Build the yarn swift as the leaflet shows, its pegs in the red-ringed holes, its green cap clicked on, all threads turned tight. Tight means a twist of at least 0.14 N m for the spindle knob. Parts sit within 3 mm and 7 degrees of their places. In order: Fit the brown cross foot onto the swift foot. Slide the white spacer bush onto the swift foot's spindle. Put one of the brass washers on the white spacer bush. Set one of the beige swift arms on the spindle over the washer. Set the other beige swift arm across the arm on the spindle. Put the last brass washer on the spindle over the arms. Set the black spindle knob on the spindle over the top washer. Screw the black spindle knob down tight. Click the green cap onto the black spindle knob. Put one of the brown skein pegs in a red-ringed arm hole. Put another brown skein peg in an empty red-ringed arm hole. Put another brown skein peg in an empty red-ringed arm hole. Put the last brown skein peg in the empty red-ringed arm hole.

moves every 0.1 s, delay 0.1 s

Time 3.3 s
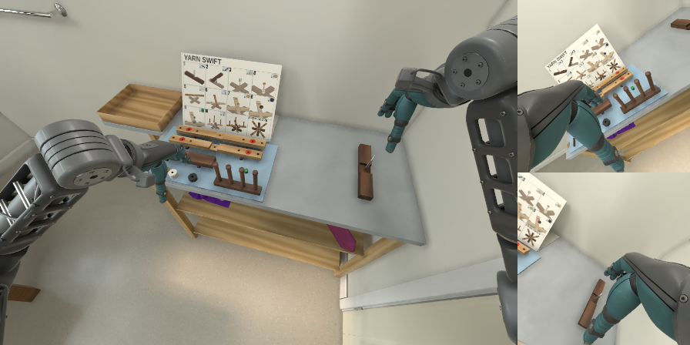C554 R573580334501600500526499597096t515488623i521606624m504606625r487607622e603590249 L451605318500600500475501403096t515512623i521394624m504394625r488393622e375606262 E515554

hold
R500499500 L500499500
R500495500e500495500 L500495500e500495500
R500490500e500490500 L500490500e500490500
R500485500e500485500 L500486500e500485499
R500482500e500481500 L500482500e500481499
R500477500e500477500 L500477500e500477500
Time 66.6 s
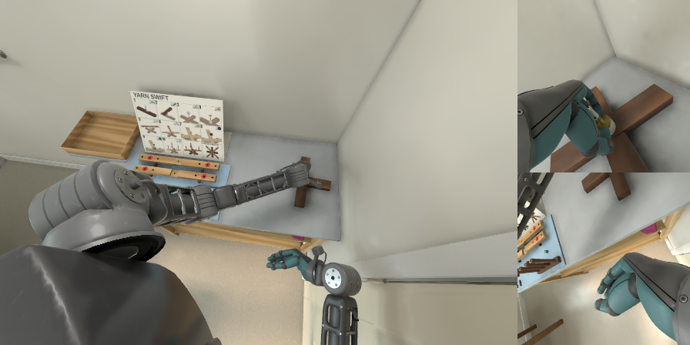C562 R513682260407534488523580555010t515534625i521559625m504559625r488560622e535650161 L555714352512599495469499405014t517473606i518433608m506456564r490458558e458650296 E561562

hold
hold
L500499500
L500489500m500501504r500501504
L500477500i499500500m500500506r500501505
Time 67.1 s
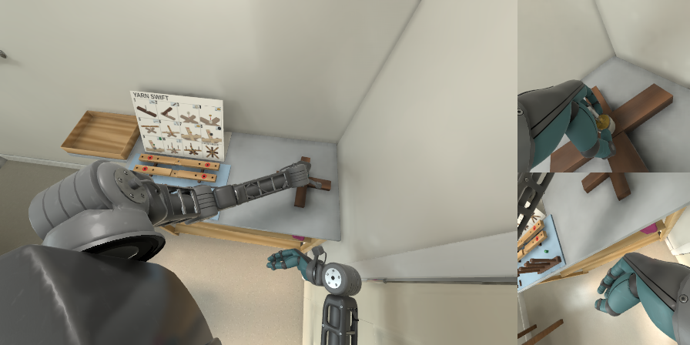C562 R513682260407534488523580555010t515534625i521559625m504559625r488560622e535650161 L555713352512599495469499405018t517477607i518430608m506456565r490459559e457650296 E561562

L501466501m500501507r500501506
L501461501m500500506r500501504
L501466501r500500503
L500475500500499501500
L500487500r500500501
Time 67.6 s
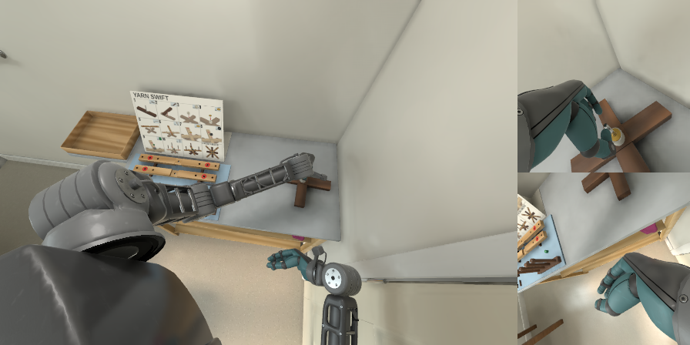C562 R513682260407534488523580555010t515534625i521559625m504559625r488560622e535650161 L555696352512599496469499405018t517477607i517430608m506457574r490460566e455649298 E561562

L501495500500500500500
Lm500500501
hold
hold
Lt500502504i500496506m500500504
Lt500511513i501485515m499495522
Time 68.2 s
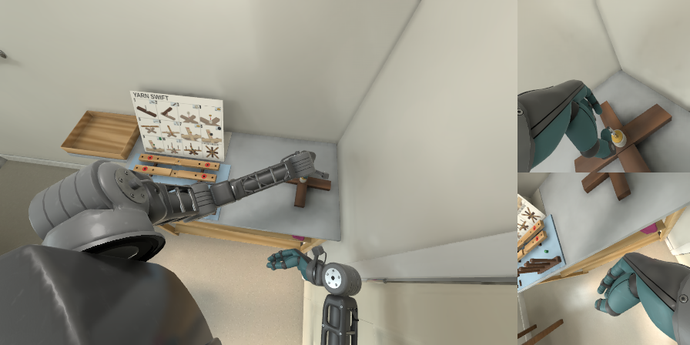C562 R513682260407534488523580555010t515534625i521559625m504559625r488560622e535650161 L555695352512599496469499405018t517477607i517430608m506457575r490460566e456649298 E561562

Lt502524517i502473516m499471543
Lt498531511i506474509m500448543
Lt498523503i506481501m501446525
Lt497511499m501467506
Lt499504499m501484500
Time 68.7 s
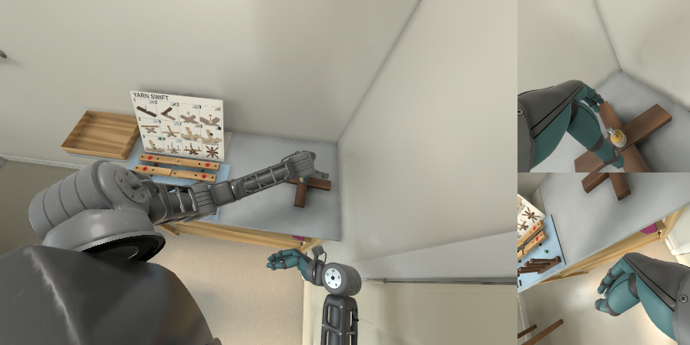C562 R513682260407534488523580555010t515534625i521559625m504559625r488560622e535650161 L555695352512599496469499405096t516511623i523394624m506400626r490460566e456649298 E561562

hold
hold
L487501500t500495501i500505501m500506500
L473501501500499501500t500489501i500512501m500512500
L459503502t500486501i500514501m500511500e463502500
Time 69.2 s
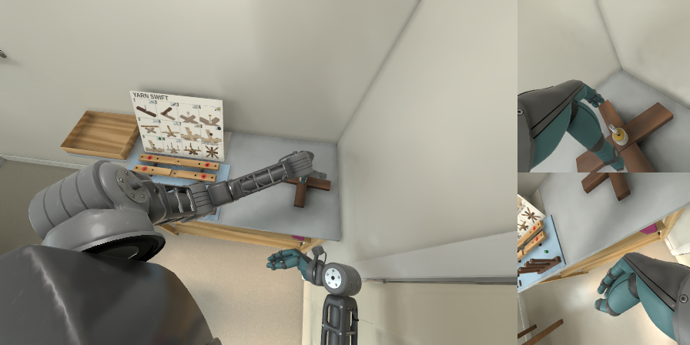C562 R513682260407534488523580555010t515534625i521559625m504559625r488560622e535650161 L552695352512599496469499405096t515509624i523398625m506397625r490460566e454650298 E561562

L452503502500498501500t500487500i501512500m500511500e456500499
L447503502500498501500t500488500i501511500m500512500
L446503502500498501500t500487500i500511500m500512500
L446503503500498502500t500494500i500510500m500511500
L446503503t500496500i500505500m500505500
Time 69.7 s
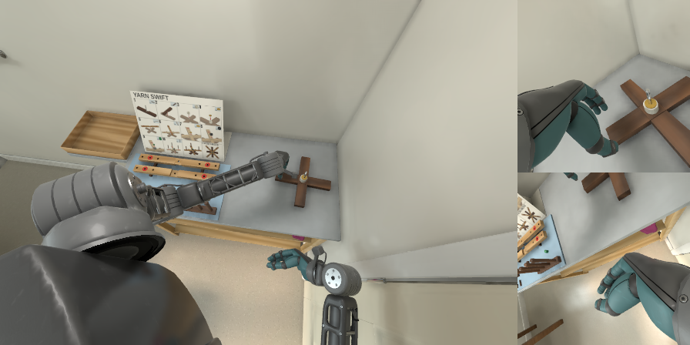C562 R513682260407534488523580555010t515534625i521559625m504559625r488560622e535650161 L525696353510599497472499404055t515488624i524418626m506417626r490460566e431649296 E561562

L446503503500499501500t500497500i500503500m500504500
L446504502500498501500t500499500
L446503502500498502500t500491499i499506499m500506499r500500498
L446503502500498502500t500497500i500502500m500502500r499500500e459479489
L446503503500498501500t499500500i500498500m500499500r500500501e460477488
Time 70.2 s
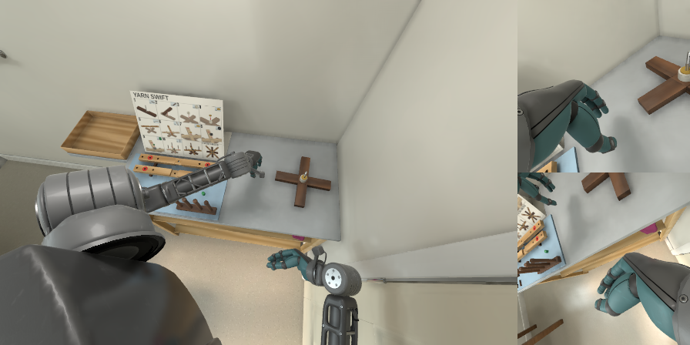C562 R513682260407534488523580555010t515534625i521559625m504559625r488560622e535650161 L493698355507600497476499403040t515481624i523426625m506425625r490460565e403640289 E561562

L446503503500498501500r500500501e463477486
L446503502501498501500t500502500i500498500e466476484
L446503502501498502500t500501500
L446504503500498502500
L446504503500498501500
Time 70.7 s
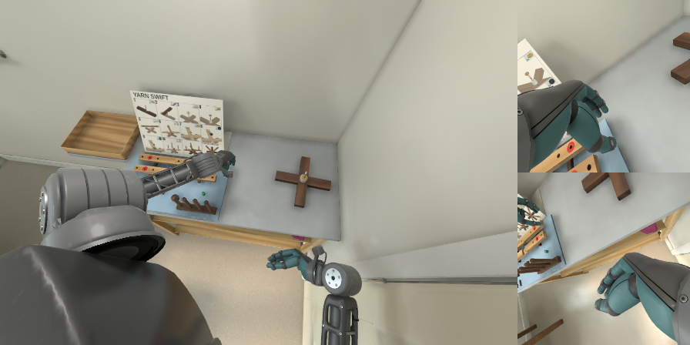C562 R513682260407534488522580555010t515534625i521559625m504559625r488560622e535650161 L464699356505600498479500402046t515484624i524422625m506422625r490460566e385627281 E561562

L446503502500498501500
L446503502500498501500e482478480
L446503503500498501500e490487472
L446503503500498502500e497495467
L447503503501498502500e500498468
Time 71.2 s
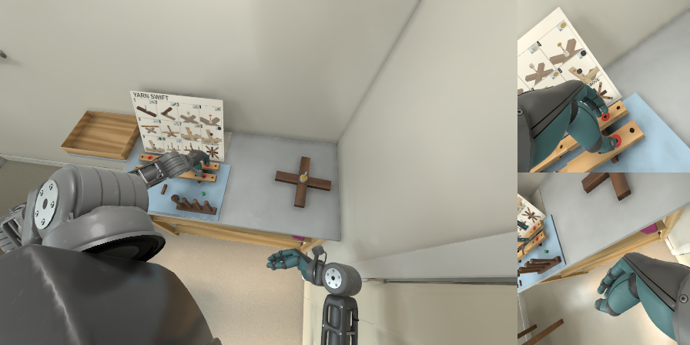C562 R513682260407534488522580555010t515534625i521559625m504559625r488560622e535650161 L438700358504600499482499402046t515484624i524422625m506422625r490460566e378618271 E561562

L446503503e501498472
L445503503501498501500e502498477
L446503503500498501500e499495485
L448504502500498502500e497493491
L450503503501498502500e497493494
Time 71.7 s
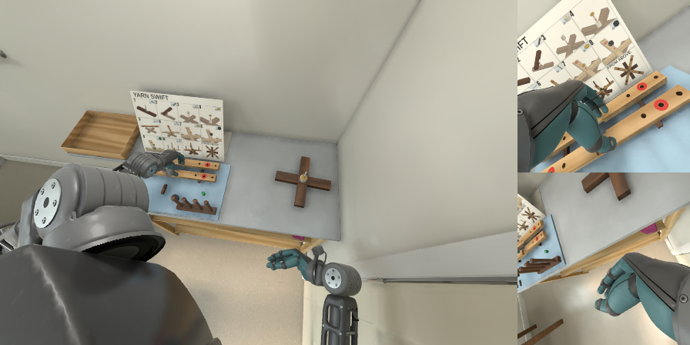C562 R513682260407534488523580555010t515534625i521559625m504559625r488560622e535650161 L409702359501600499485499401046t515484624i524422625m506422625r490460566e377616258 E561562

L459502502e498495496
L471501501500499501500
L485501501
L495500501
hold
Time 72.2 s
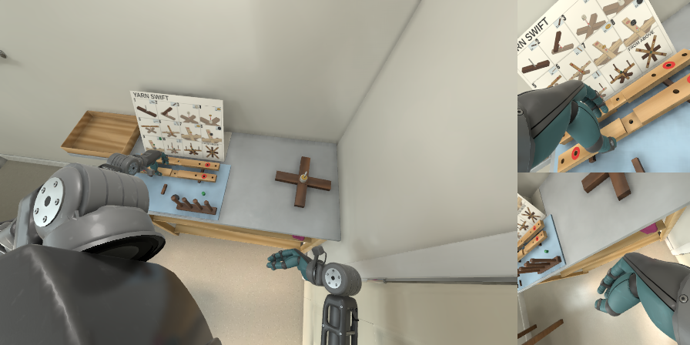C562 R513682260407534488523580555010t515534625i521559625m504559625r488560622e535650161 L393703360500600500487500401046t515484624i524422625m506422625r490460566e376612258 E561562

hold
L501513500t500499500m500501500
L502525500t500494500i500503500m500503500r500500499e511519502
L502528500t500499500i500501500m500501500r501500500e515524501
L501524500i500501500m500501500r500500501e512519502
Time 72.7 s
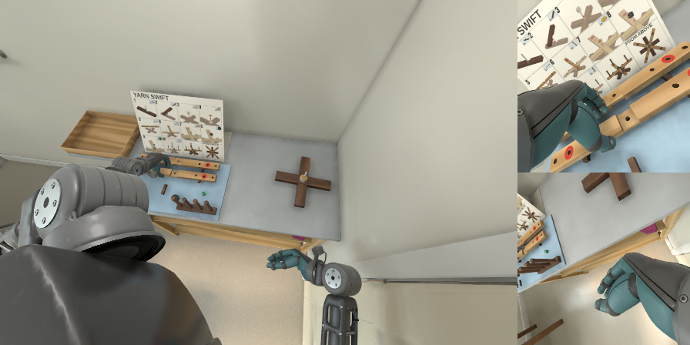C562 R513682260407534488523580555010t515534625i521559625m504559625r488560622e535650161 L394711360500600500487500401041t515480624i524424625m506424625r490460566e379618258 E561562

L500515500r500500501
hold
hold
hold
Lt500495500i500505500m500505500
hold
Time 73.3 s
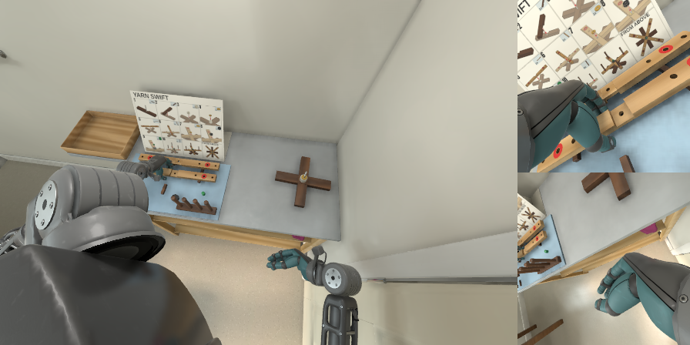C562 R513682260407534488523580555010t515534625i521559625m504559625r488560622e535650161 L394715360500600500487500401041t515482624i524425625m506425625r490460566e381621259 E561562

Lt500495500i500505500m500501500
Lt500496500i500505500m500498500
Lt500496500i500505500
Lt500501500i500501500m500501500
Lt501485496i499507498m500509497r500500498
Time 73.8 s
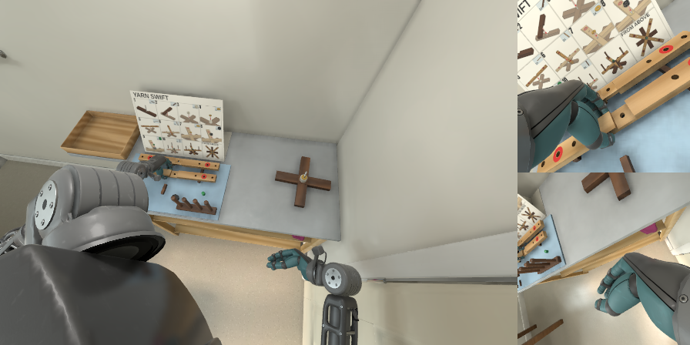C562 R513682260407534488523580555010t515534625i521559625m504559625r488560622e535650161 L394714360500600500487500401034t515477625i524430626m506426626r490460566e381621259 E561562

Lt503470490i498515496m499516495r500500497
Lt505460483i498521493m499518493r500500497
Lr500500497
L500496500t505461483i497523492m500518493r500500497
L500489500r500500497
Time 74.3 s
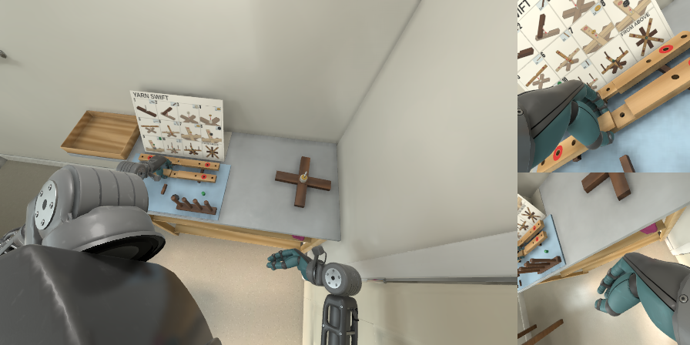C562 R513682260407534488523580555010t515534625i521559625m504559625r488560622e535650161 L394714360500600500487500401028t515474624i524431625m506431624r490460562e381620259 E561562

L499484501r500500497
L500483501
L501487500r500499497
L500493500
hold
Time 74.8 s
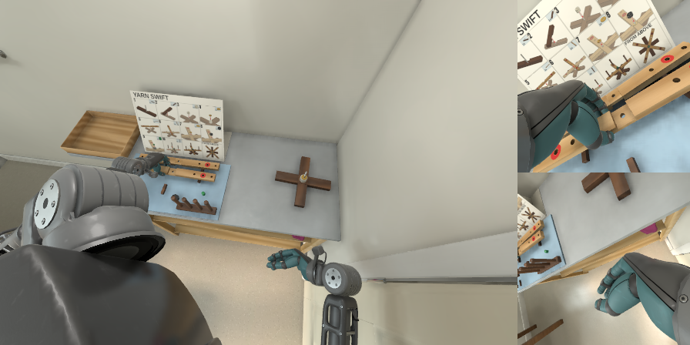C562 R513682260407534488523580555010t515534625i521559625m504559625r488560622e535650161 L394708360499600500487500401028t515474624i524431625m507431624r490459558e379618257 E561562

Lr500499499
hold
L507499500500501499500
L519498500500503499500r500499499
L533496501500505500500
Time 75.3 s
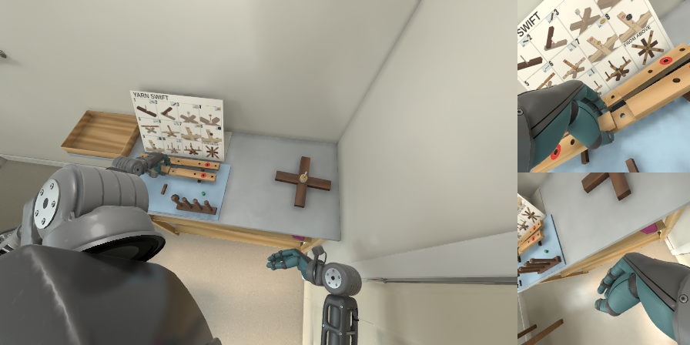C562 R513682260407534488522580555010t515534625i521559625m504559625r488560622e535650161 L397707360500600500485500401028t515474624i524431625m507431624r490458556e379618257 E561562

L545495501500507500500
L551494501500509499500
L554493500499509499500
L554493501499509499500
L555494501500509499500
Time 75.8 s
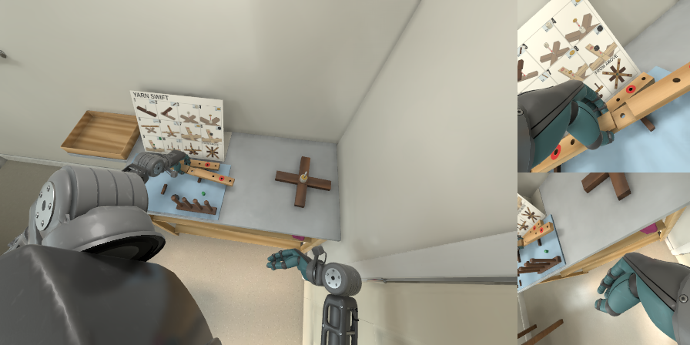C562 R513682260407534488523580555010t515534625i521559625m504559625r488560622e535650161 L424704360500600499470499405028t515474624i524431625m507431624r490457556e384625258 E561562

L554493501500509499500
L554493500499510499500
L554494501499510499500
L554493501500509499500
L554493500500509499500
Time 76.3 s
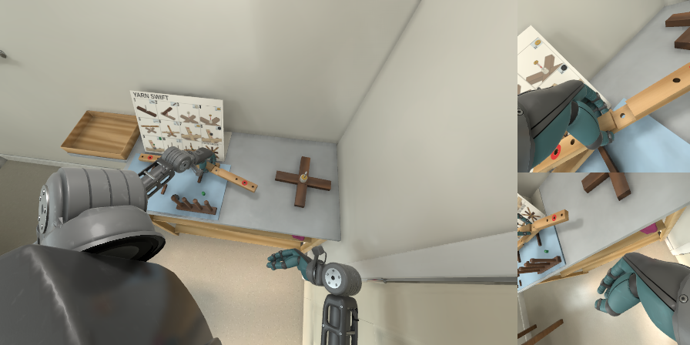C562 R513682260407534488523580555010t515534625i521559625m504559625r488560622e535650161 L452701360501600498454499411028t515474624i524431625m507431624r490457556e391633266 E561562

L554494500500509499500
L553494501499509500500
L554493501499509500500
L554493501500509499500
L553494501500509499500
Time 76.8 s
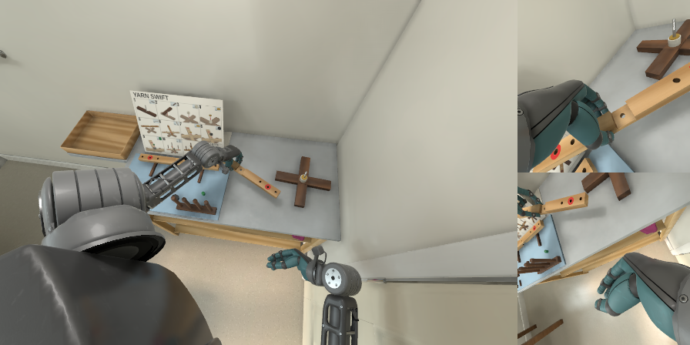C562 R513682260407534488523580555010t515534625i521559625m504559625r488560622e535650161 L481698361501600498440499420028t515474624i524431625m507431624r490457556e402641279 E561562

L553494500499509499500
L554493501499509499500
L554493501500509499500
L554493501500509499500
L553494501500509499500
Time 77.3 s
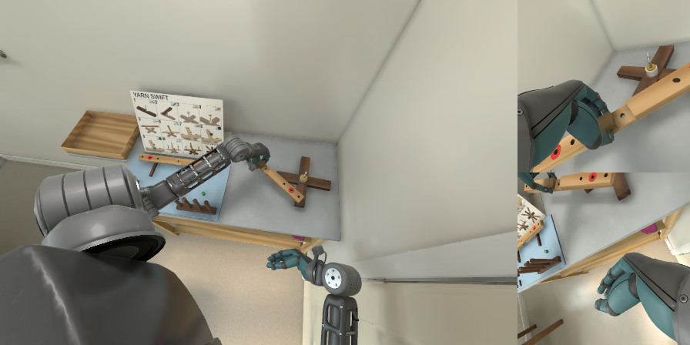C562 R513682260407534488523580555010t515534625i521559625m504559625r488560622e535650161 L510695361501600497428499431028t515474624i524431625m507431624r490457556e418646293 E561562

L554494501500509499500
L554493500499509500500
L554493500499509500500
L553493501500509499500
L551494501500509499500
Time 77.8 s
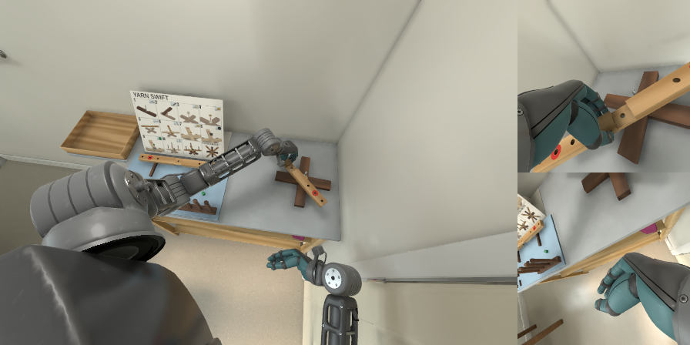C562 R513682260407534488523580555010t515534625i521559625m504559625r488560622e535650161 L539692361501600496417498444028t515474624i524431625m507431624r490457556e440647305 E561562

L543497501500507499500
L530503501500505499500
L515506500
L505504500
hold
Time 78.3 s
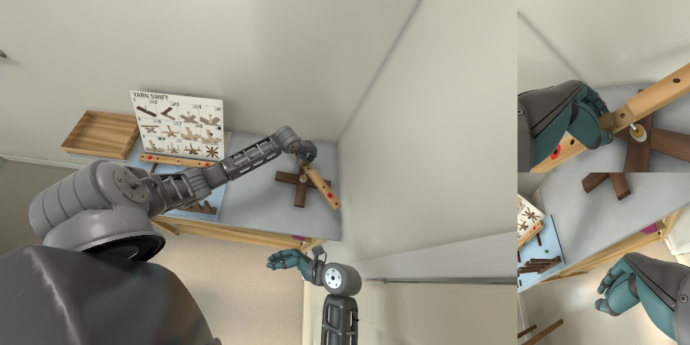C562 R513682260407534488523580555010t515534625i521559625m504559625r488560622e535650161 L553693361501600495413499451028t515474624i524431625m507431624r490457556e452645308 E561562

hold
L500499500
L498500498
L495501495t506461482m498517494
L495503494
L497504497
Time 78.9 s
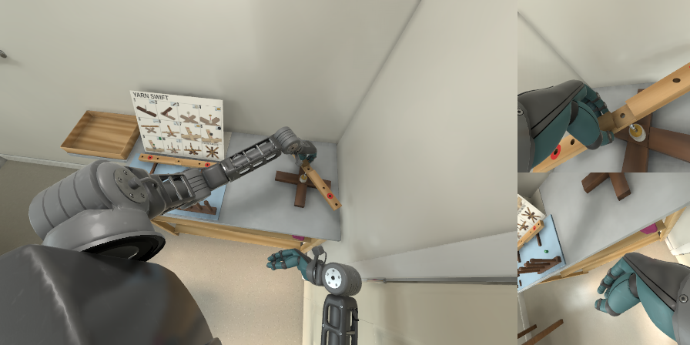C562 R513682260407534488523580555010t515534625i521559625m504559625r488560622e535650161 L551693360502600496413499451028t515474624i523431625m506431624r490457556e450646307 E561562

L500505499
L500506500
L500505500
hold
hold
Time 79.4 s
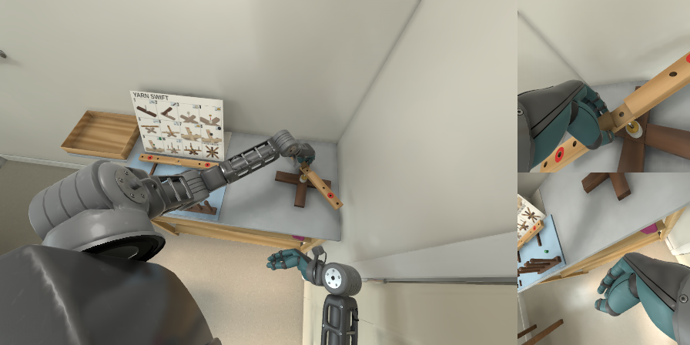C562 R513682260407534488523580555010t515534625i521559625m504559625r488560622e535650161 L551696360502600495413499450028t515473624i523431625m505431625r490457556e450646307 E561562

hold
L500496499
L501491500
L503490502
L505490505500500500500
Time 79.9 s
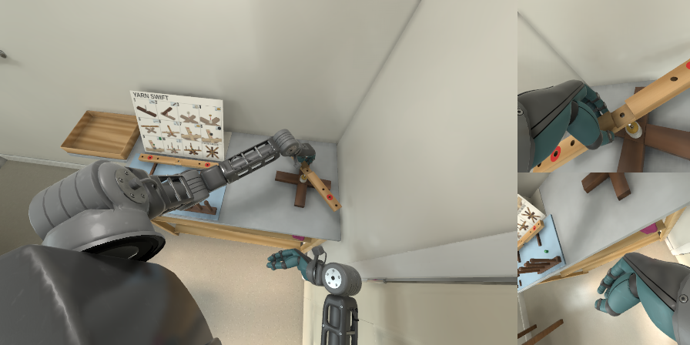C562 R513682260407534488523580555010t515534625i521559625m504559625r488560622e535650161 L551694359502600495413499451028t515474624i523431625m505431625r490457556e450646307 E561562

hold
hold
L500500500
hold
hold
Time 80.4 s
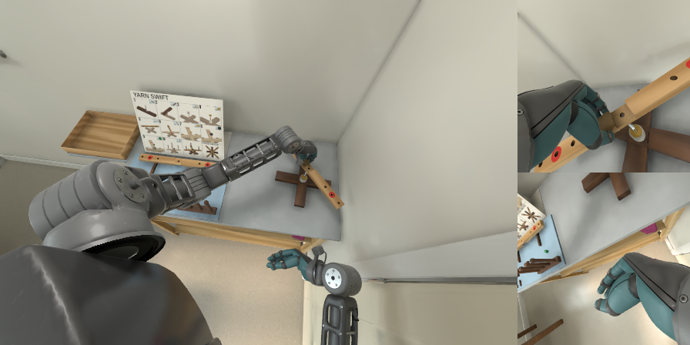C562 R513682260407534488523580555010t515534625i521559625m504559625r488560622e535650161 L552692360501600495413499451028t515474624i523431625m505431625r490457556e451645308 E561562

hold
L497502497501501499500t504462483
L495504495501502498500
L495506496
L498505500
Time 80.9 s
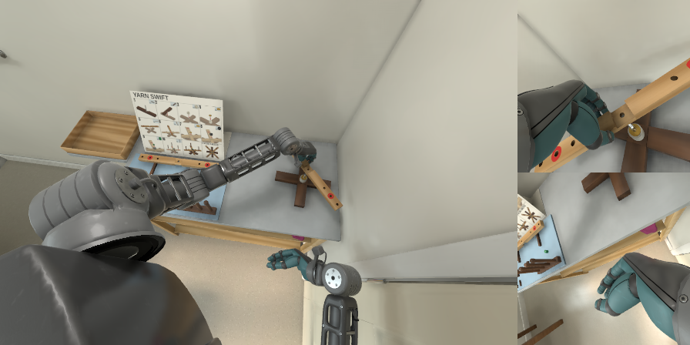C562 R513682260407534488523580555010t515534625i521559625m504559625r488560622e535650161 L551693359503600496412500452028t515474624i523431625m505431625r490457556e449646307 E561562

L500506501500500500500
L500506500
hold
hold
hold
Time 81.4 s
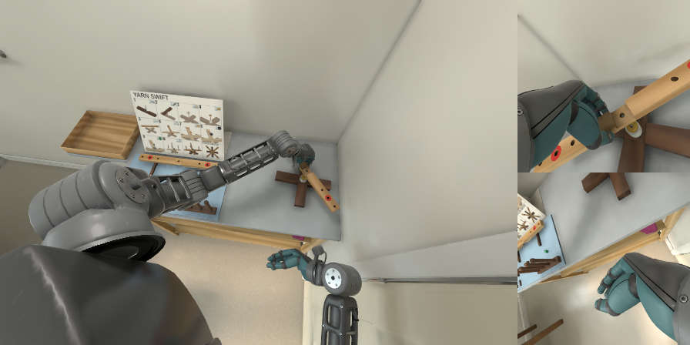C562 R513682260407534488523580555010t515534625i521559625m504559625r488560622e535650161 L551696359503600497412501452028t515474624i523431625m505431625r490457556e449646307 E561562

L501508500
L501517500
L500523499501500501500
L500523500
L500519500
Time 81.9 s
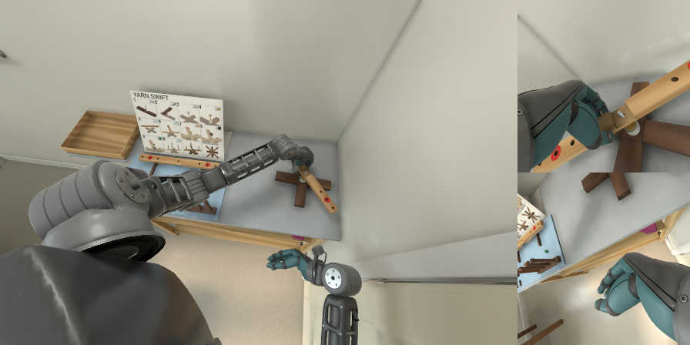C562 R513682260407534488523580555010t515534625i521559625m504559625r488560622e535650161 L551703359502600497412500452028t515474624i523431625m505431625r490457556e450647305 E561562

L500512501
L501506500
hold
L500500500
hold
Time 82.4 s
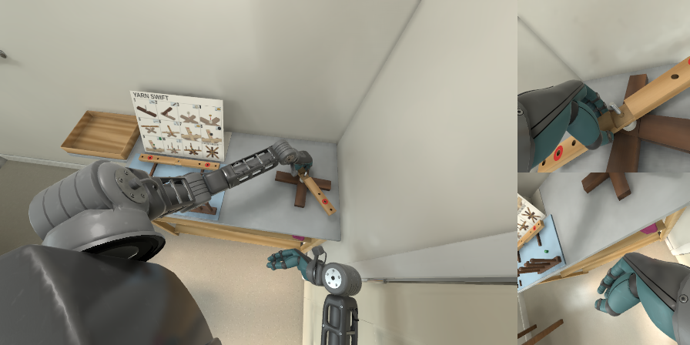C562 R513682260407534488523580555010t515534625i521559625m504559625r488560622e535650161 L551708359502600497412501452028t514474624i523431625m505431625r490457556e451647305 E561562

Lt503470489i498518494m500514495
Lt501489498i500506499m500505499
Lt500501500i500499500m500499500
Lt500503500i500497500m500497500
Lt500504499i500495500m500495500
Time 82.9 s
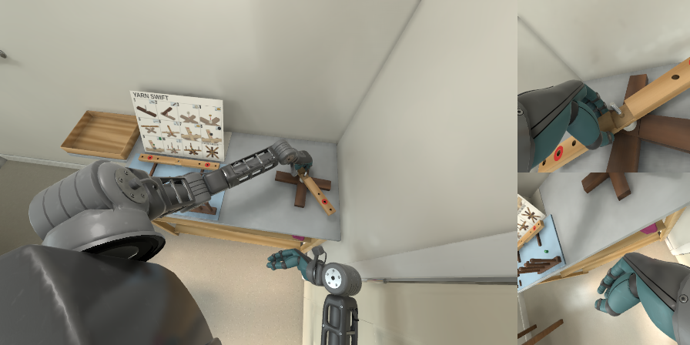C562 R513682260407534488523580555010t515534625i521559625m504559625r488560622e535650161 L551708359502600497412501452031t514476624i523430626m506430625r490457556e451647305 E561562

Lt501512500i500489500m500488500r500502504
Lt501509500i500492500m500492500r500501505
Lt501505500i500497500m501498500r500501505
L500498500r500501506
L498488500r500501505
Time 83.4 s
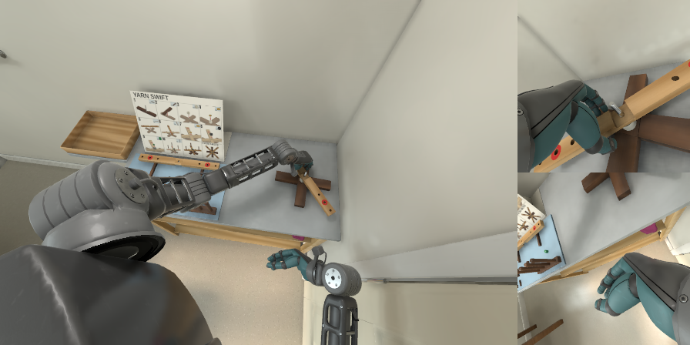C562 R513682260407534488523580555010t515534625i521559625m504559625r488560622e535650161 L551708359502600497412500452050t515486624i523420626m506421625r490459561e451647305 E561562

L492479501500499500500
L475481503500496500500r500500502
L458489504500493500500
L448495504500491501500
L446497505500490501500
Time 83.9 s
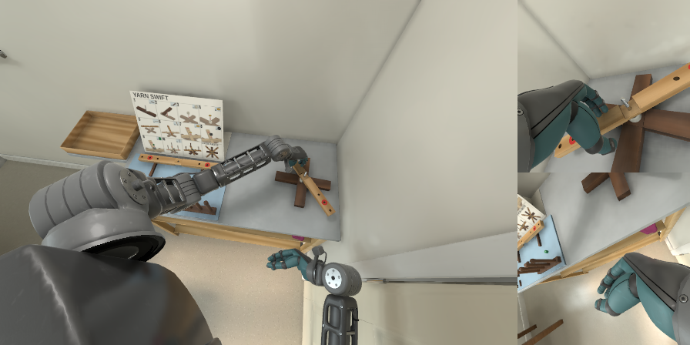C562 R513682260407534488523580555010t515534625i521559625m504559625r488560622e535650161 L541701360502600498415501447049t515486624i523421626m507422625r490460566e441647304 E561562

L446498506500490500500e460498484
L446498507500491500500e462497483
L446498506500491500500
L446497506500491501500
L446497506500491501500
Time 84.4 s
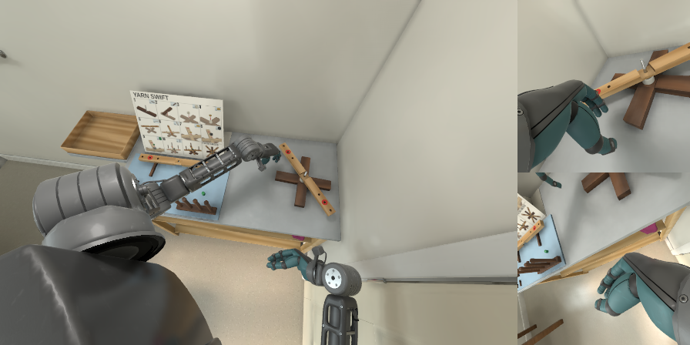C562 R513682260407534488523580555010t515534625i521559625m504559625r488560622e535650161 L509699364502600499427501432049t515486624i523421626m507422625r490460566e416645294 E561562

L446497506500490501500
L446498506500490500500
L446499506500491500500
L446500506500491501500
L447500506500490501500
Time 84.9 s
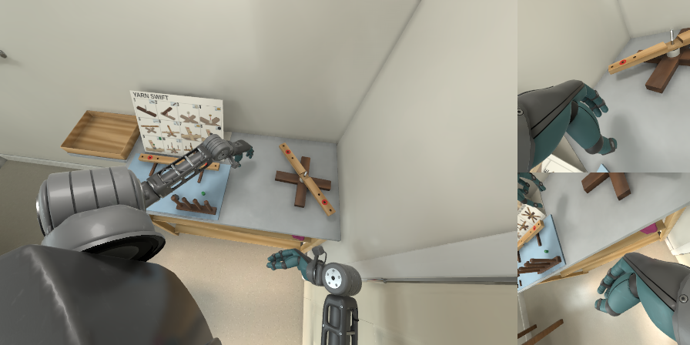C562 R513682260407534488522580555010t515534625i521559625m504559625r488560622e535650161 L483698367502600499438501421049t515486624i523421626m507422625r490460566e402640286 E561562

L447502506500490500500
L446503505500491500500
L445504506500491501500
L446504506500491501500
L446505506500490501500
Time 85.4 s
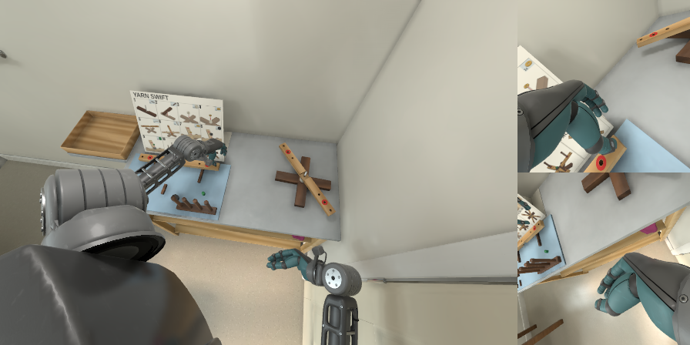C562 R513682260407534488522580555010t515534625i521559625m504559625r488560622e535650161 L451699370501600499454500411049t515486624i523421626m507422625r490460566e390632274 E561562

L446505506500490501500
L446505506500491501500
L446504506500491500500
L446504506500490500500
L446505506500490501500
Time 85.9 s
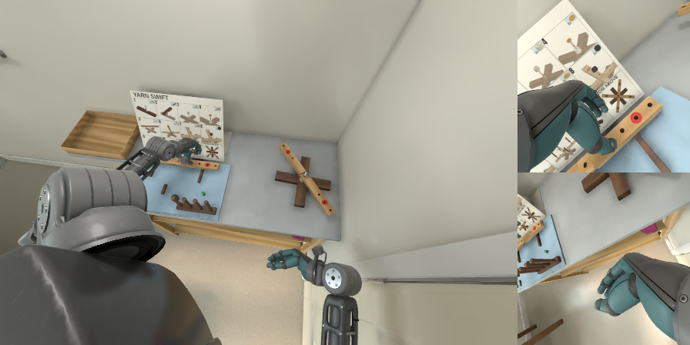C562 R513682260407534488523580555010t515534625i521559625m504559625r488560622e535650161 L422701373501600499470500404049t515486624i523421626m507422625r490460566e384626269 E561562

L447505506500491501500
L450503506501492501500e496494498
L459503504501493501500e502502496
L472503503500495500500e507508496
L486502502500497500500
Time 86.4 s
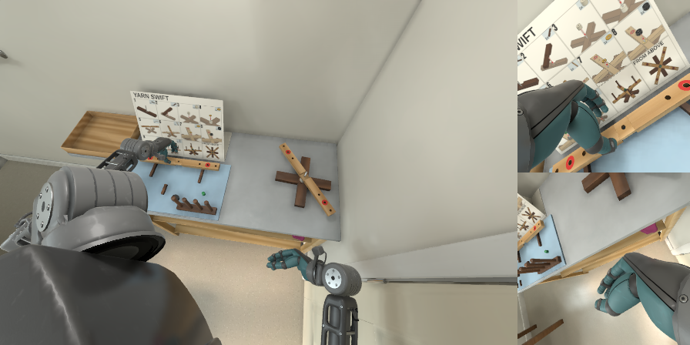C562 R513682260407534488523580555010t515534625i521559625m504559625r488560622e535650161 L397703376500600500485500401049t515486624i523421626m507422625r490460566e383625268 E561562

L495500501
hold
hold
L500512499t500499501i500501500
L500523498t500494500i500503499m500503499r500500499
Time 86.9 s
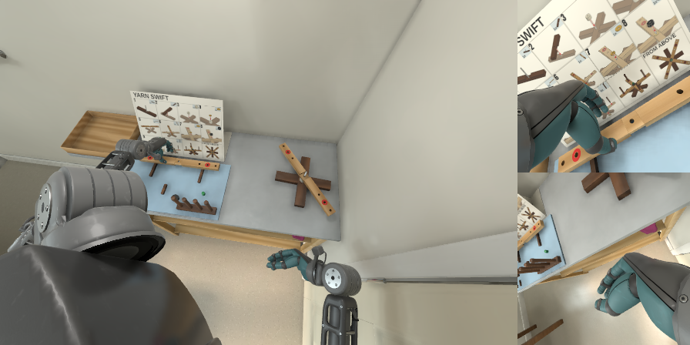C562 R513682260407534488523580555010t515534625i521559625m504559625r488560622e535650161 L395703376500600500487500401049t515486624i523421626m507422625r490460566e384625268 E561562

L500527497t500499500i500501500m499500500r500501500
L500523499t500494500i500503500m500503500r500500499
L500514500t500501500i501500500m500500501r500500501
hold
Li500499500m500499500
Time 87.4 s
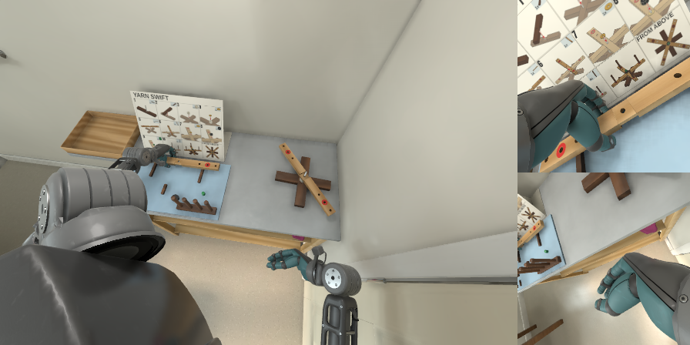C562 R513682260407534488523580555010t515534625i521559625m504559625r488560622e535650161 L395714376500600500487500401042t515481624i524424625m506424625r490460566e386629270 E561562

hold
Lt500495500i500505500m500505500
Li500505500r500500499
Li500505500m500505500
Lt500496500i500505500m500505500
Li500505500m500505500
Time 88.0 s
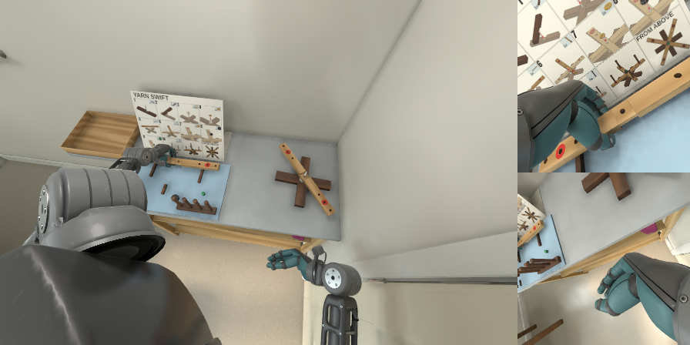C562 R513682260407534488523580555010t515534625i521559625m504559625r488560622e535650161 L395714376500600500487500401035t515478624i524429625m506429625r490460566e386629270 E561562

Lt500496500i500505500m500505500
Lt500493499i499503499m500503499
Lt502477494i498510497m499510496r500500498
Lt504463485i498517494m499517492r500500497
Lt504460482i498520493m499519491r500500497
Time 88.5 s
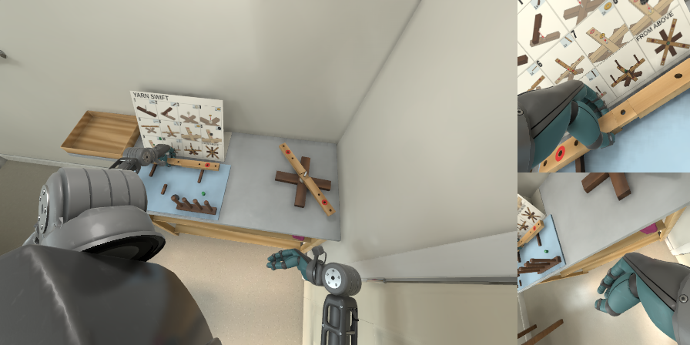C562 R513682260407534488523580555010t515534625i521559625m504559625r488560622e535650161 L395715376500600500487500401029t515476624i523432625m506432625r490460565e386629270 E561562

L500499500t504460482i498521493m499520491r500500497
L500493500t504461483r500500497
L500486500m500521491r500500497
L500483501r500500497
L500484501
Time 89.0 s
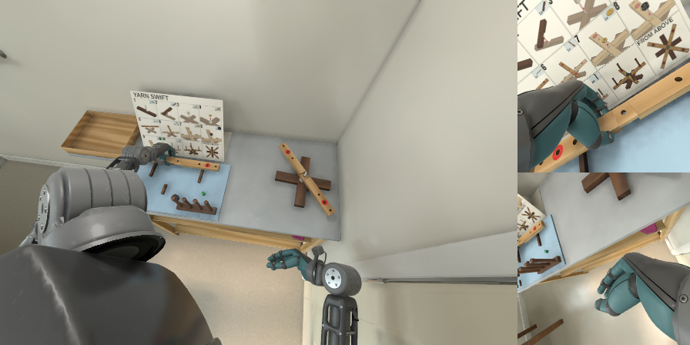C562 R513682260407534488523580555010t515534625i521559625m504559625r488560622e535650161 L395711376500600500487500401028t515475624i524432625m506432625r490460560e386628269 E561562

L500490500r500499498
hold
hold
Lt505460482r500499499
L502499500
L513497498500498500500
